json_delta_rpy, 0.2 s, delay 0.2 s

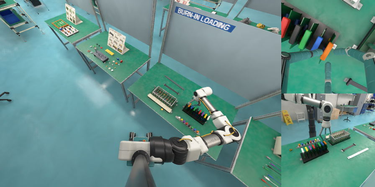R 483 -575 153, 0 0 -100, 64 77 0, 29, tips 0 -21 199, 18 11 200, -19 10 200. Base. Camera 40 -11 1198, 47 2 -88, 3 -100 -1

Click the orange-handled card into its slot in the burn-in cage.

{"arm": {"position": {"x": 1.1, "y": -0.2, "z": -13.3}}}
